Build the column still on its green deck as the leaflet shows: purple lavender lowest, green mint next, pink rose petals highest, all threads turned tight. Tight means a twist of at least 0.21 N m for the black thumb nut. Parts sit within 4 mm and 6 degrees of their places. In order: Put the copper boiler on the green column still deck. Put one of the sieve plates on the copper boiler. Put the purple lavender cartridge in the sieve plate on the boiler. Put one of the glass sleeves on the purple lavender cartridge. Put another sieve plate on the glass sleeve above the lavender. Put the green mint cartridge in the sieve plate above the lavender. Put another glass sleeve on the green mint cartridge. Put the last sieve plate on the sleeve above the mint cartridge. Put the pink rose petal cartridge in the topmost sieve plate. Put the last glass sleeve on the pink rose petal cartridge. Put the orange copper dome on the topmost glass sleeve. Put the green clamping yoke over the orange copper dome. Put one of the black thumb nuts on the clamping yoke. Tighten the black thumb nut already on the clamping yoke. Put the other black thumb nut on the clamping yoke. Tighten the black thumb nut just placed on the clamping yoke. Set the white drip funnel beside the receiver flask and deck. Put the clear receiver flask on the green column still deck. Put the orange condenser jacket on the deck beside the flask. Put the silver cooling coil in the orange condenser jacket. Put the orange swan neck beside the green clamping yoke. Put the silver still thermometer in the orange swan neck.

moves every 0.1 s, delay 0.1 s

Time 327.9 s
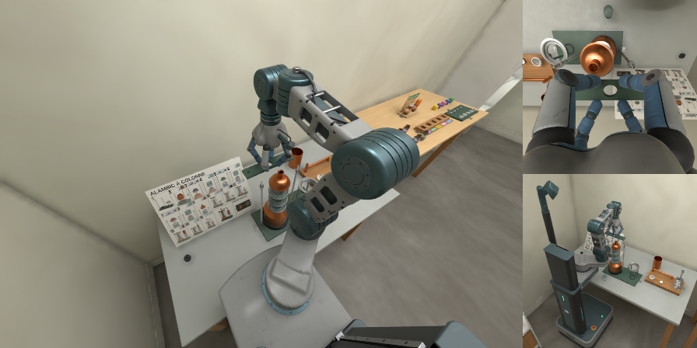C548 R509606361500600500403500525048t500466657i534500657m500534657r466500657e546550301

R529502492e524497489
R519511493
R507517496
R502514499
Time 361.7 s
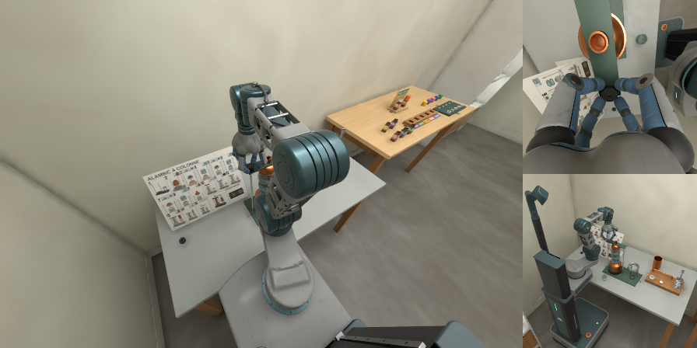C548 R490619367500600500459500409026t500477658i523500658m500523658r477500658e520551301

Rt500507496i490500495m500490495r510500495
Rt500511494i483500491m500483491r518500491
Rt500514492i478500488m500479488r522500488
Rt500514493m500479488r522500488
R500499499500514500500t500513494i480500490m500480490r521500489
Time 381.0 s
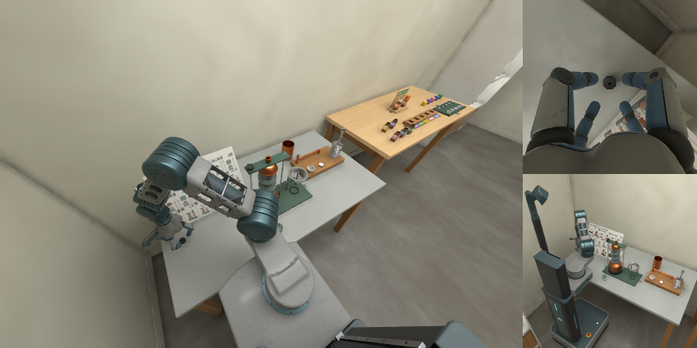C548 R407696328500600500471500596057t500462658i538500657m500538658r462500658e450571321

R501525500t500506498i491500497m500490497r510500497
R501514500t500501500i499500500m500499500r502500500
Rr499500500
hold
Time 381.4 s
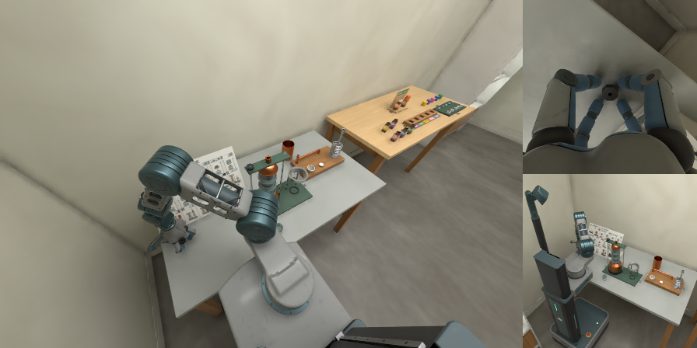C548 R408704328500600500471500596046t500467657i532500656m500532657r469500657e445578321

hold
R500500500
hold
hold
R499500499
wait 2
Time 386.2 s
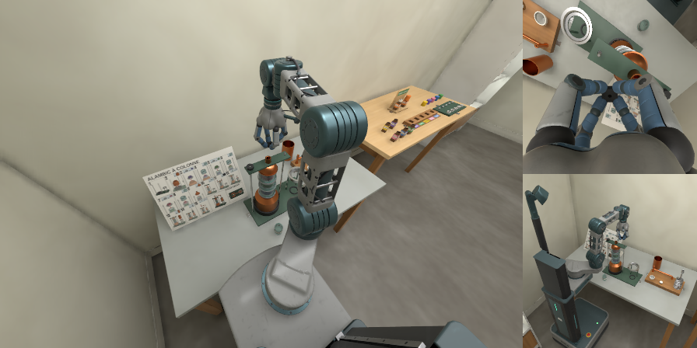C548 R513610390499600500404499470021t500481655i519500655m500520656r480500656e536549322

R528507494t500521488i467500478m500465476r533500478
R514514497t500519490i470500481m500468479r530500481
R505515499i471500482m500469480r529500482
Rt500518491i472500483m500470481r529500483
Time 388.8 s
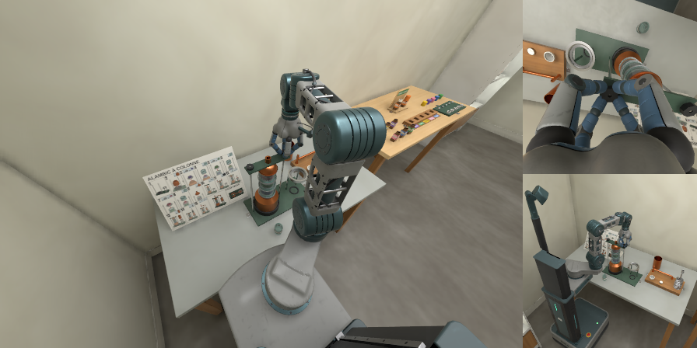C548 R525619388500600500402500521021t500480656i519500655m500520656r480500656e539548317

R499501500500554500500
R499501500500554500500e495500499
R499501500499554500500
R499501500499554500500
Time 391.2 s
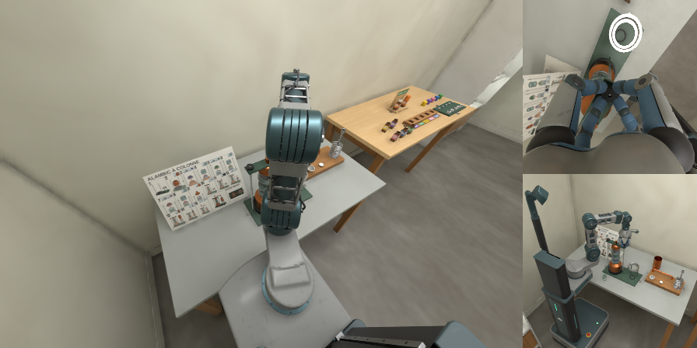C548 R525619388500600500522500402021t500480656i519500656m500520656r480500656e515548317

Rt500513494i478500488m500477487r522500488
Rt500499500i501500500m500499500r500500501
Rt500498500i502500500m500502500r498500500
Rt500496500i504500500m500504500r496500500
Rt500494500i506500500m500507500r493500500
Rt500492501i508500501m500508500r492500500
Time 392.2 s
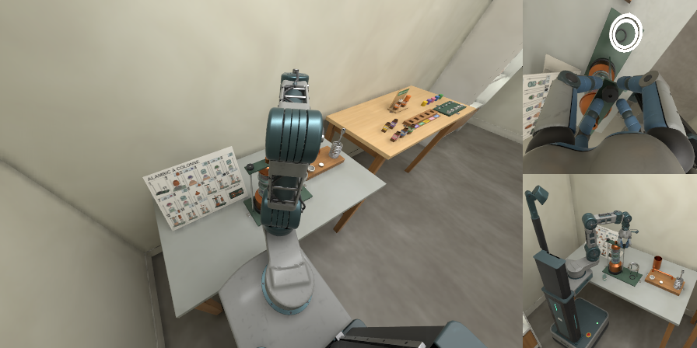C548 R525619388500600500523500403041t500470657i530500657m500530657r470500657e515548317

R501499500500450500500
R500499500501444500500e515500497
R500499499500444500500
R501499499500444500500
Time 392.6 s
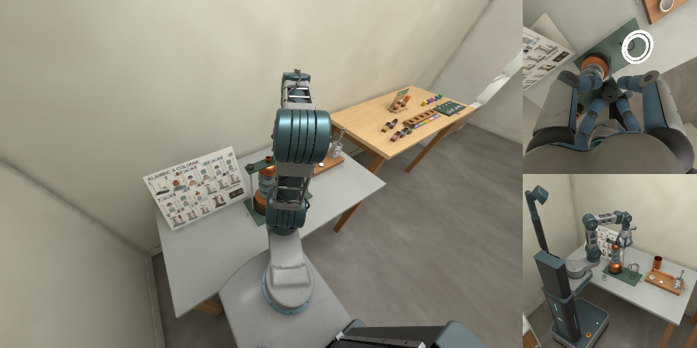C548 R525619388500600500577500436042t500470657i530500657m500531658r470500658e519548316

R500499500500444501500
R499499500500444501500
R500499500500444500500
R500500500500444500500
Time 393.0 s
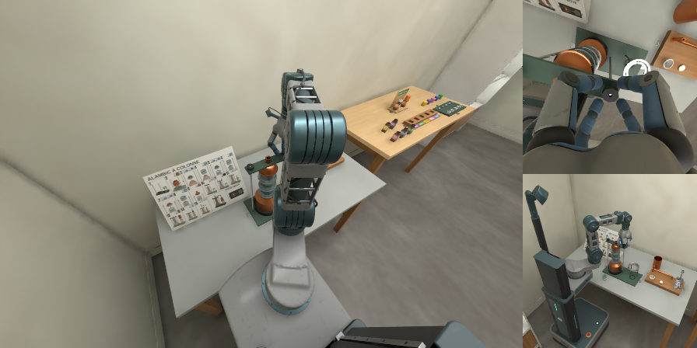C548 R525619388500600500597500524042t500470657i530500657m500531658r470500658e526548316

R500500500500444500500e515500501
R501500500500444500500
R501500500500445500500
R499500500500444501500
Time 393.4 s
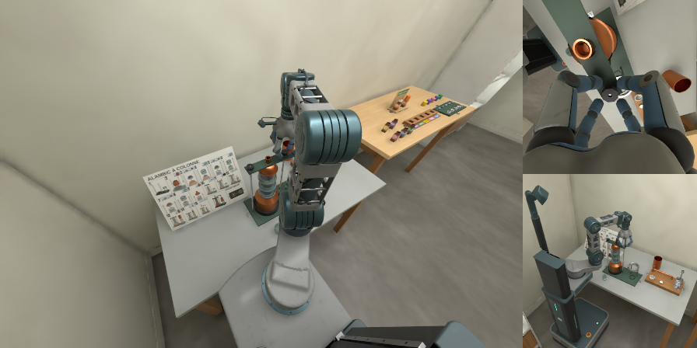C548 R525619388500600500547500588042t500470657i530500657m500531658r470500658e531548316

R499500500500444500500
R501500500500444500500
R500500500500444500500
R500500500500445500500
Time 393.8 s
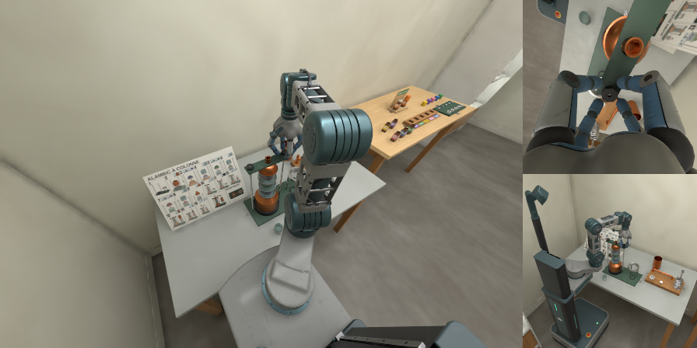C548 R525619388500600500476500597042t500470657i530500657m500531658r470500658e534548316

R500500500500445500500
R500500500500444500500
R500500500500444500500
R500500500500444500500
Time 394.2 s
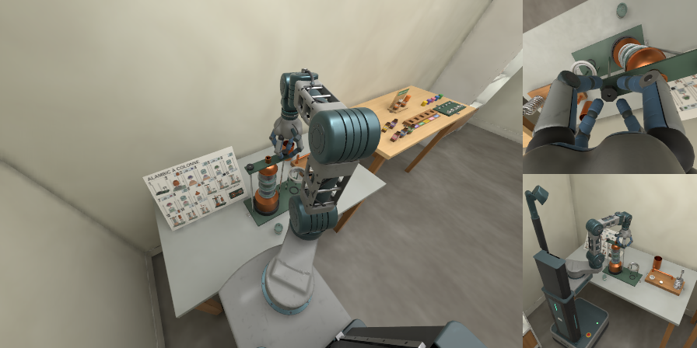C548 R525619388500600500412500548042t500470657i530500657m500531658r470500658e538548317

R500500500500444500500
R500500500500444500500
R500499500500444500500
R500500500500444500500
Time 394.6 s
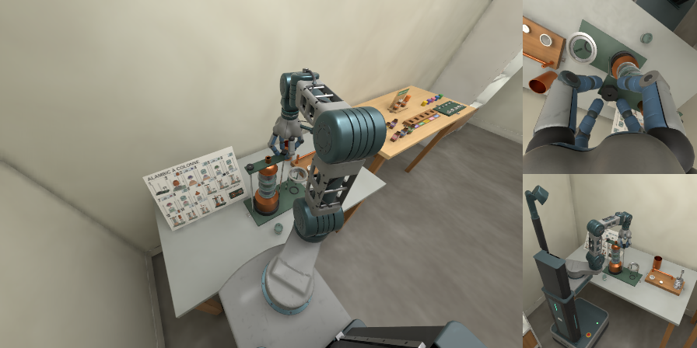C548 R525619388500600500406500467042t500470657i530500657m500531658r470500658e540549317

R500500500501457500500
R500500500501479500500
hold
hold
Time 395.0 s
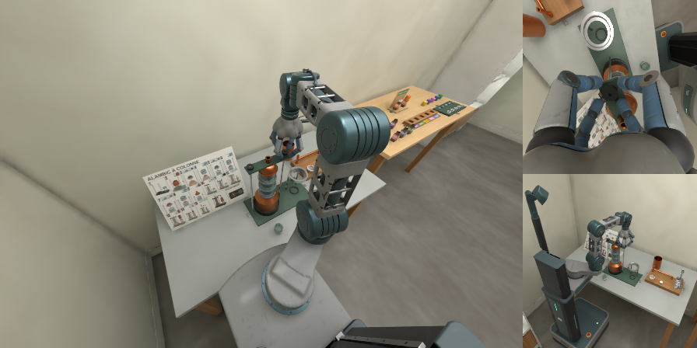C548 R525619388500600500441500419042t500470657i530500657m500531658r470500658e542549318

hold
Rt500512500i489500501m500488500r512500500
hold
Rt500503499i498500499m500497499r503500499
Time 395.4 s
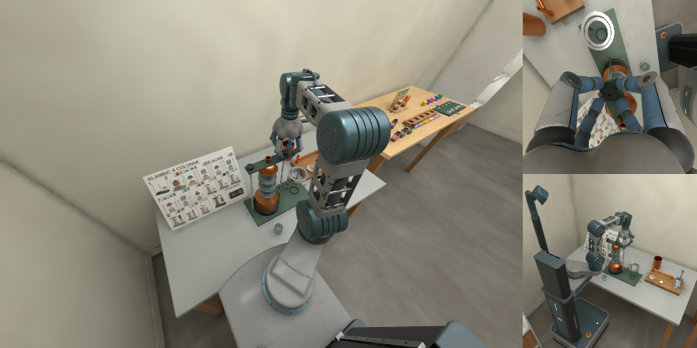C548 R525619388500600500441500419031t500476658i526500658m500526658r475500658e542549317

Rt500507496i489500494m500488494r512500494
Rt500513493i480500489m500479489r520500489
Rt500520489i470500482m500470482r530500482
Rt500527483i461500472m500461472r539500472
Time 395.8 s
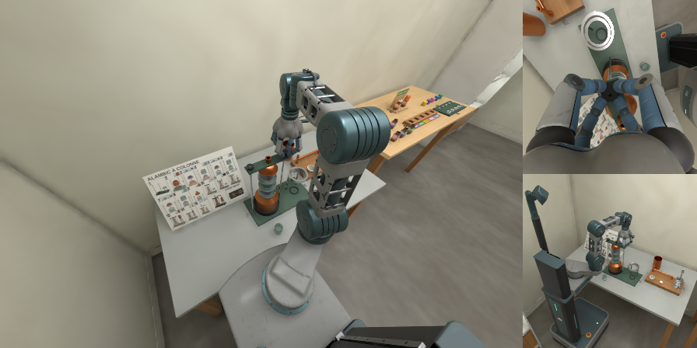C548 R525619388500600500441500419022t500479656i521500656m500520656r480500656e542549317

Rt500527483i461500472m500461471r539500471
R500499500500512500500i461500471m500460470
R500499500500534500500r539500471e501500501
R500499500500550500500i461500471
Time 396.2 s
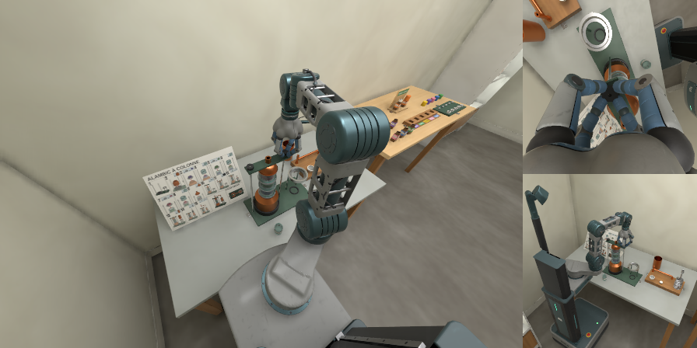C548 R525619388500600500431500428021t500480656i520500656m500520656r481500656e542549317

R500499500500556500500
R500499500500557500500
R499499499500556500500
R499499499500556500500
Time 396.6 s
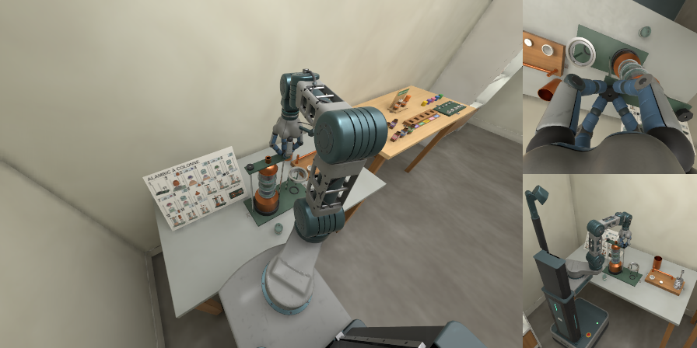C548 R525619388500600500400500501021t500480656i520500656m500520656r481500656e541549317

R499499499499556500500
R499499499499555500500
R499499499500555500500
R499499499500556500500
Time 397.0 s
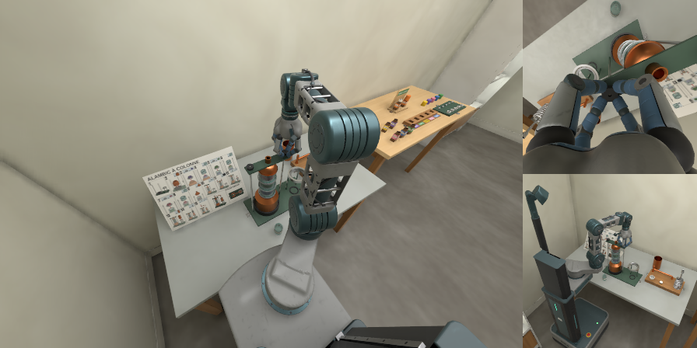C548 R525619388500600500433500575021t500480656i520500656m500520656r481500656e537548317

R499499499500556500500
R499499499499555500500e493500500
R499499499499555500500
R499499499500556500500
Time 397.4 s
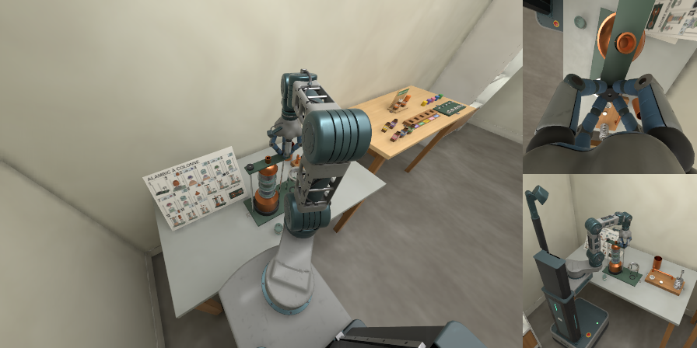C548 R525619388500600500510500599021t500480656i520500656m500520656r481500656e533548316

R499499499500556500500
R499499500500556500500
R499499500500556500500
R499499500500555500500
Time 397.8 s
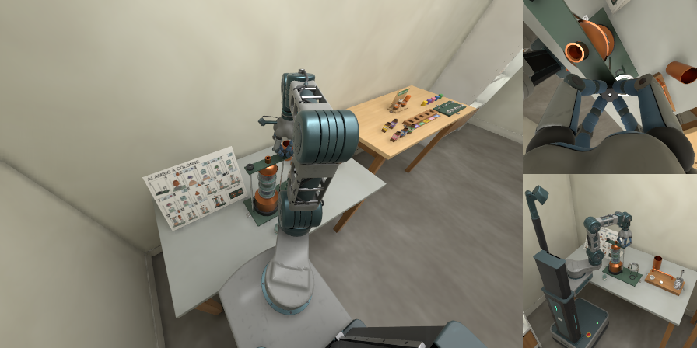C548 R525619388500600500581500559021t500480656i520500656m500520656r481500656e529548316

R499499500500555500500e490500500
R499499500500556500500
R499499500500556500500
R499499500500556500500t500526485r540500470
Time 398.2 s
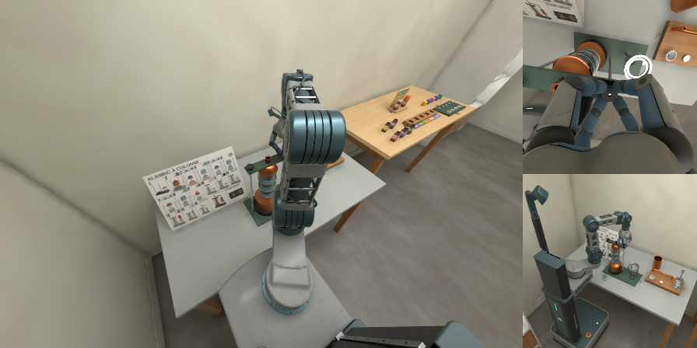C548 R525619388500600500598500480021t500480656i520500656m500520656r481500656e524548316

R499499500500556500500
R499499500500556500500
R499499500500555500500e490500501
R499499500500543500500
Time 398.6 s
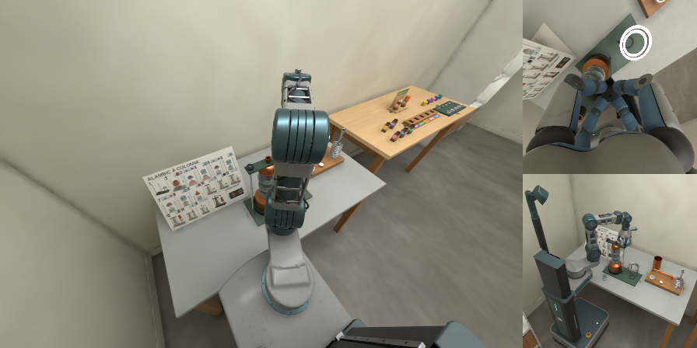C548 R525619387500600500551500414021t500480656i520500656m500520656r481500656e518548316

R499499500500521500500
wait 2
Rt500520489i469499480m500468479r531499479
Rt500507497i489500495m500488495r512500495
Rt500499500i501500500m500501500r499500500
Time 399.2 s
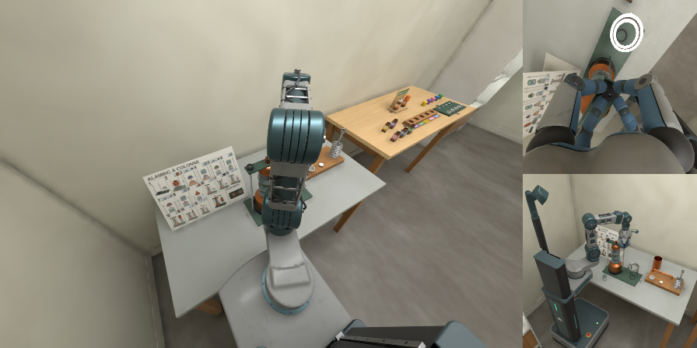C548 R525619387500600500524500403022t500479656i521500656m500520656r480500656e516548316

Rt500497500i503500500m500503500r497500500
R500499500500500500500t500495500i504500500m500505500r495500500
Rt500493500i507500500m500508500r492500500
R500500500t500494501i507500501
Ri504500501r495500501
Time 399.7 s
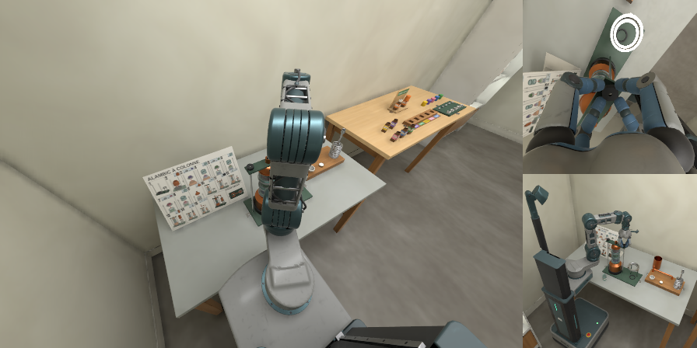C548 R525619388500600500524500403036t500472656i527500657m500527657r474500657e516548316

R500500500500496500500
R500500500500477500500
R500500500500456500500r499500500
R500500500500446500500
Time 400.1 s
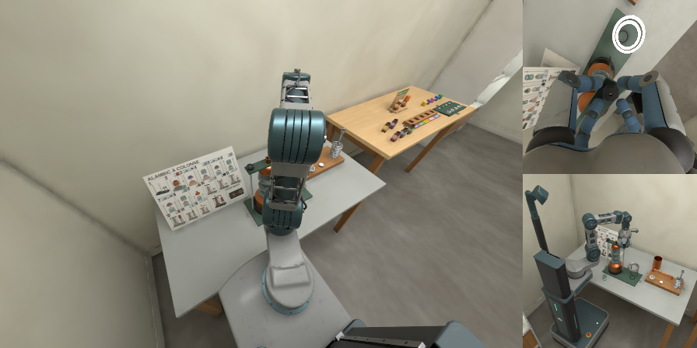C548 R525619388500600500538500407041t500470657i530500657m500530657r470500657e517548316

R500500500500444500500
R501500500500444500500e516500498
R501500500500444500500t500499500
R501500500500444501500
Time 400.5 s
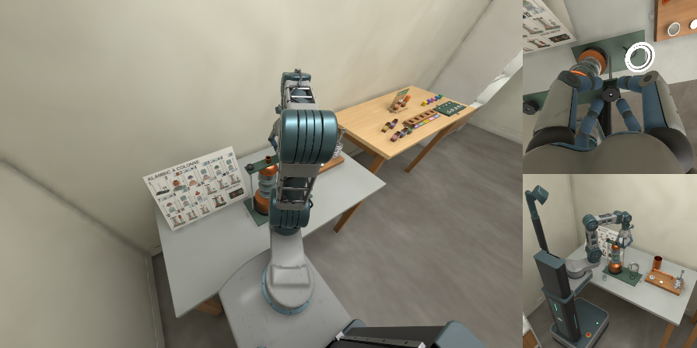C548 R525619388500600500593500464041t500470657i530500657m500530657r470500657e522548316

R499500500500444501500
R500500500500444500500
R501500500500444500500
R500500500500444501500
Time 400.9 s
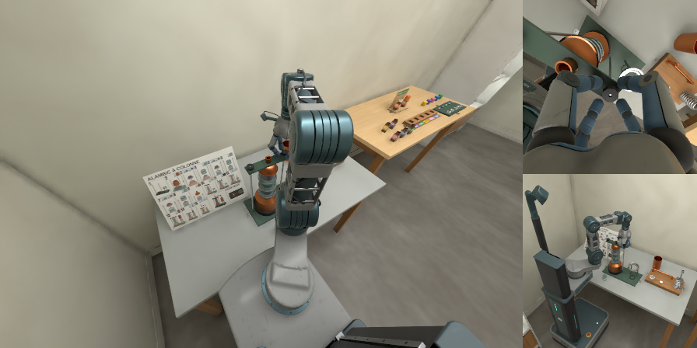C548 R525619388500600500589500546042t500469657i530500657m500530657r470500657e527548316

R500499500500444501500
R500499500500445500500
R500500500500445500500e514500502
R500501500500444500500
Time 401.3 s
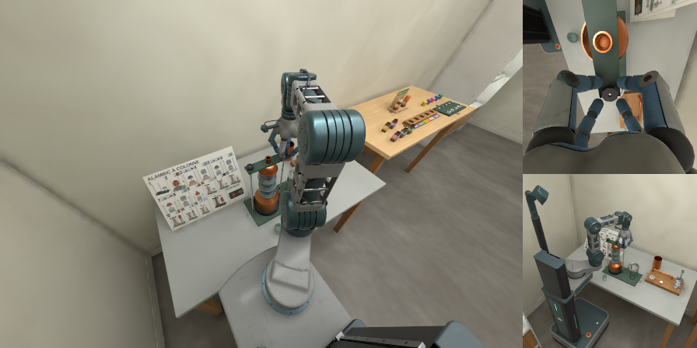C548 R525619388500600500526500597042t500469657i530500657m500530657r470500657e532548316

R501500500500444500500
R499500500500444500500
R499500500500444500500
R501500500500444500500
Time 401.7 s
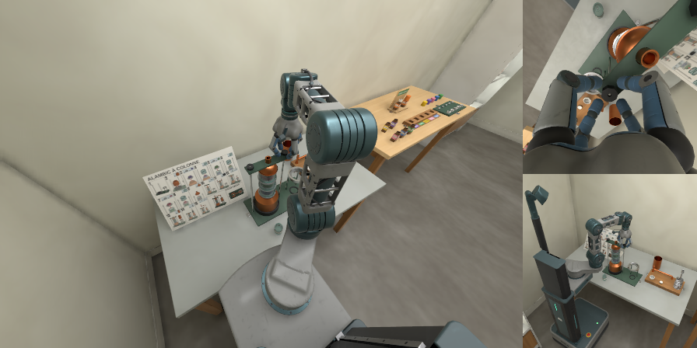C548 R525619388500600500446500584042t500469657i530500657m500530657r470500657e537548317

R501500500500444500500
R500500500500445500500
R499500500500445500500
R500500500500444500500
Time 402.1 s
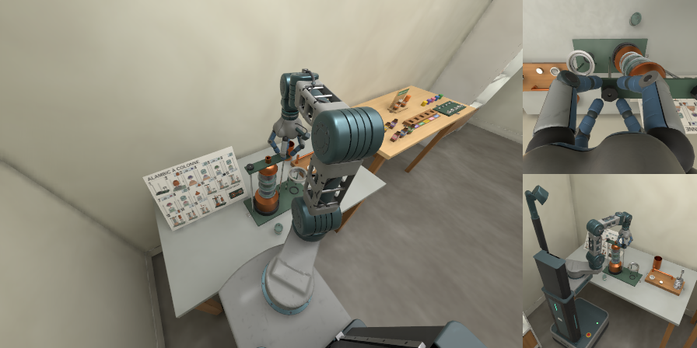C548 R525619388500600500400500506042t500469657i530500657m500530657r470500657e540549317

R500500500500444500500
R500500500500444500500
R500499500500448500500
R500499499501467501500
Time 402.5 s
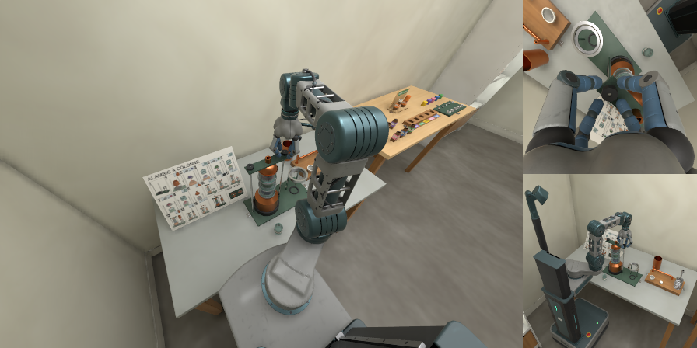C548 R525619388500600499422500438042t500469657i530500657m500530657r470500657e542549318

hold
R500500500500499500500
hold
hold
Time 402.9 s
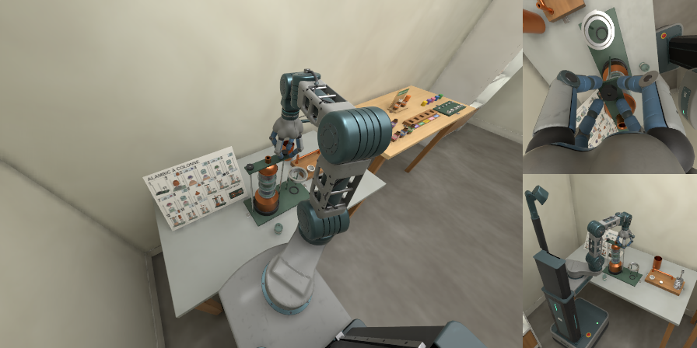C548 R525619388500600500443500418042t500469657i530500657m500530657r470500657e543549318

R500500500500500500500t500505500i494500500m500495500r505500500
Rt500511500i488500500m500489500r511500500
Rt500511500r511500500
Rt500506497i489500495m500490496r511500496
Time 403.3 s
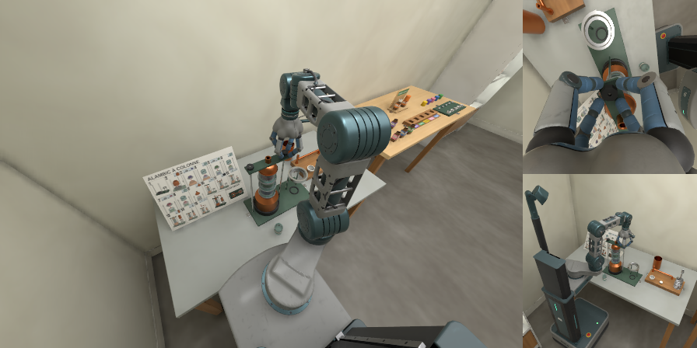C548 R525619388500600500443500418033t500474657i525500658m500526657r474500657e542549318

Rt500514492i475500485m500477487r523500487
Rt500517489i471500481m500474483r526500483
R500499500500504500500t500517491m500475485
R500499500500523500500t500517491i470500482m500474484r526500484
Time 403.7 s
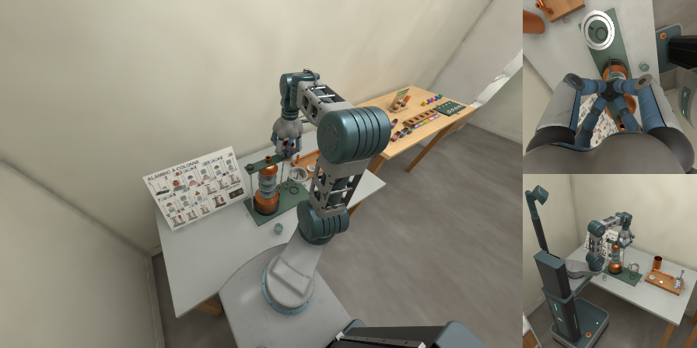C548 R525619388500600500443500418022t500479656i521500657m500520656r480500656e542549318

R500499500500544500500r527500484
R500499500500554500500t500518490i468500480m500472482r529500482e498500498
R500499499500556500500t500521488i465500476m500468478r533500478
R500499499500556500500t500524485i461500471m500464474r536500473
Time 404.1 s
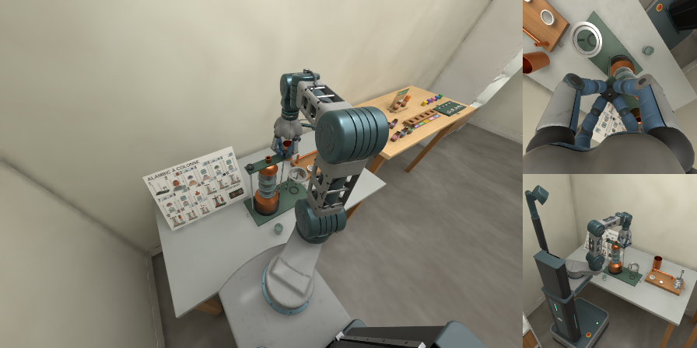C548 R525619388500600500409500459022t500479655i521500657m500520656r480500656e542549317

R500499499500556500500t500525484i460500469m500463472r538500471
R500498499500556500500i460500470r538500472
R499498499499556500500
R499498499499556500500
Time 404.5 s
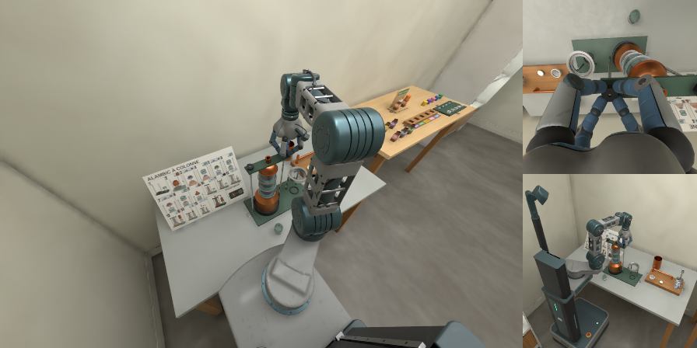C548 R525619388499600501408499540021t500480655i520500656m500520655r480500656e539548316

R499498499500556500500
R499498499500556499500e494500499
R499498499499556500500
R499498499500556500500
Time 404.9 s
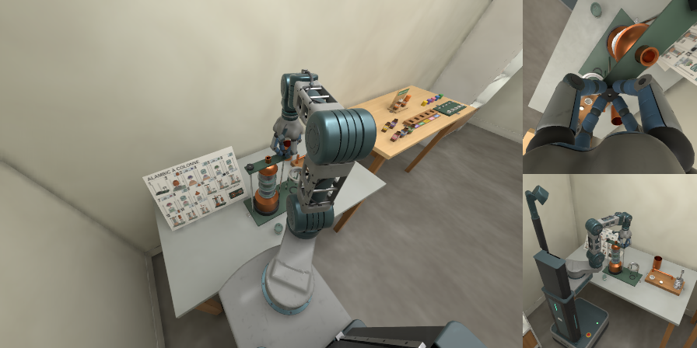C548 R525619388500600500468500595021t500480655i520500656m500520655r480500656e535548316

R499498499500556500500
R499498499500556500500
R499498499499556500500
R499498499500556500500
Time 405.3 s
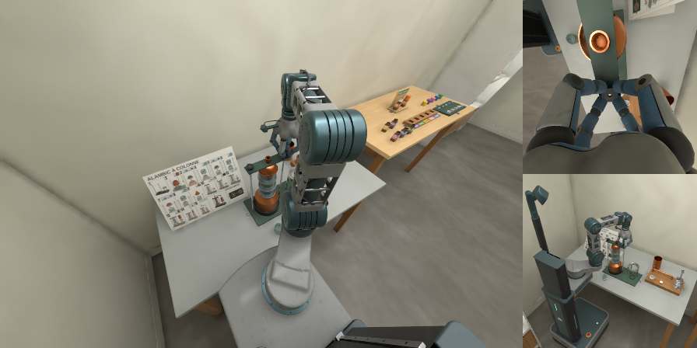C548 R525619388500600500558500582021t500480655i520500656m500520655r480500656e529548316

R499498499500556500500
R499498499500556500500e490500500
R499498500500556500500
R499498500500556500500
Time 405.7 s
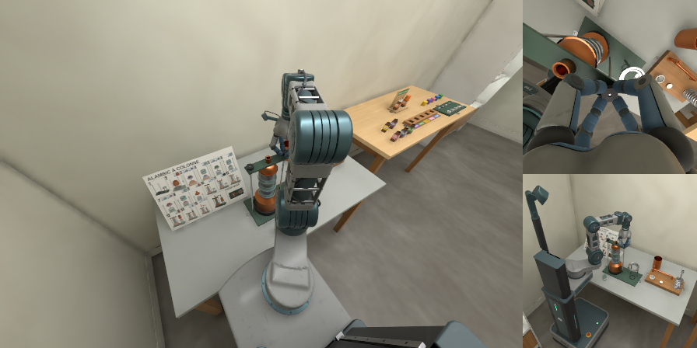C548 R525619387500600500598500522021t500480655i520500656m500520655r480500656e526548315

R499498500500556500500
R499498500500556500500t500524485m501463472
R499498500500556500500
R499498500500556500500e490500501
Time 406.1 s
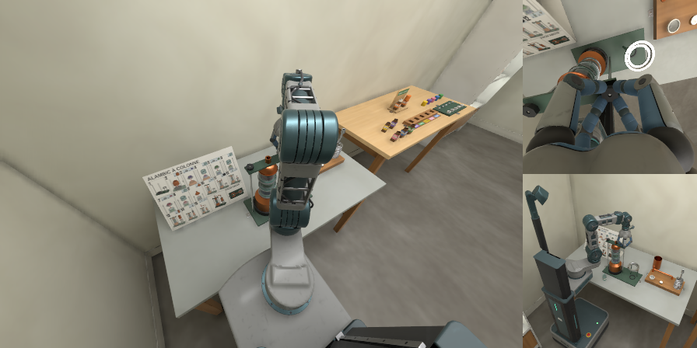C548 R525619387500600500575500434021t500480655i520500656m500520655r480500656e518548316

R499498500500552500500
R499498500500532500500
R499498500500512500500
hold
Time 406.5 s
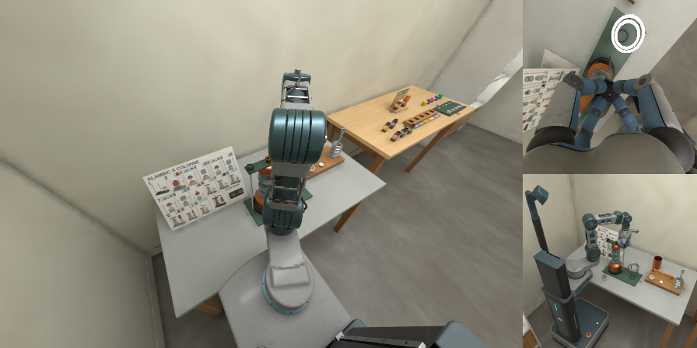C548 R525619387500600500526500404021t500480655i520500656m500520655r480500656e516548316

hold
Rt500518490i468499479m501471481r530499480
Rt500506497i488500494m500489495r511500495
Rt500499500i501500500m500501500r499500500
Rt500497500i503500500m500503500r497500500
Rt500496500i504500500m500505500r495500500
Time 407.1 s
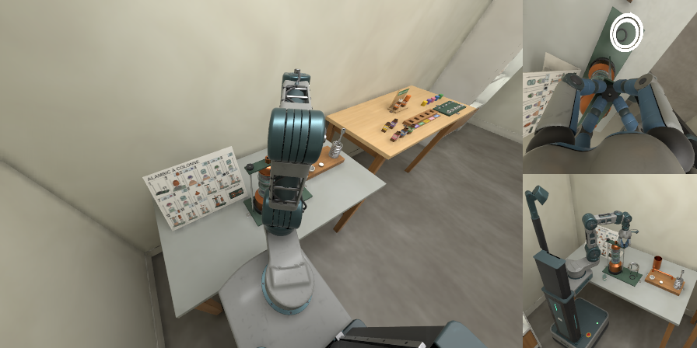C548 R525619387500600499524500403024t500478655i522500657m500521656r479500656e516548316

hold
Rt500499500
Rt500498500i503500500m500503500r497500500
R500500500500496500500t500497501i504500500m500504501r496500501
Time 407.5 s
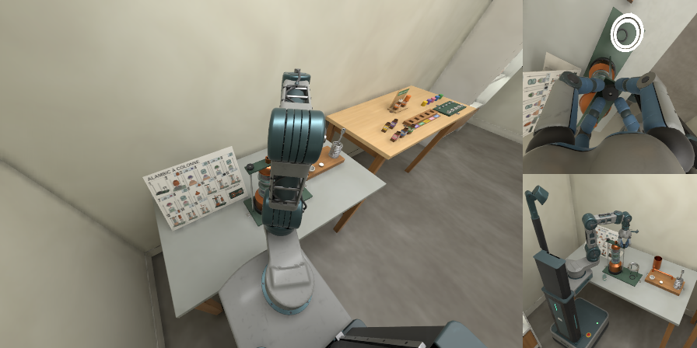C548 R525619388500600500525500403032t500475655i526500657m500525656r475500656e516548316

R500500500500477500500t500496502r496500501
R500500500500456500500i503500501m500503501r497500501
R500500500500446500500t500498501
R500500500501444500500
